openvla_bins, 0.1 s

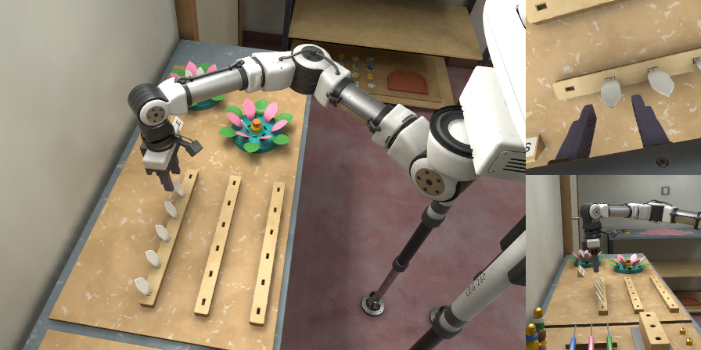R -214 7 965, 3 64 77, -16 76 -63, 42. Base. Camera 1652, 4 -64 -77

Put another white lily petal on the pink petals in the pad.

128 131 132 128 128 128 98 128 128 128
